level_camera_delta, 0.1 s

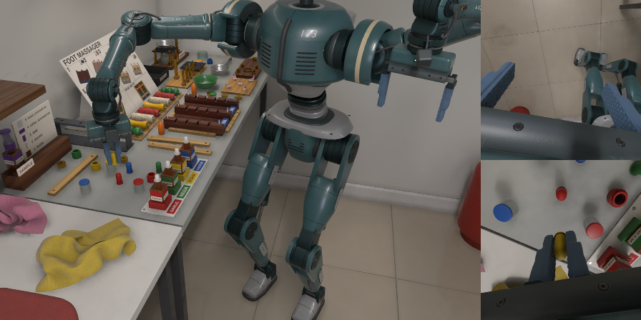R -350 641 1014, -1 100 0, 90 1 44, 14. L 357 380 811, 0 100 0, -82 0 57, 110. Base. Camera 753, 0 53 85, 100 -1 0

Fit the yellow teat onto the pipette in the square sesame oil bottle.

R544490518500500500499 L500500500 B500500500
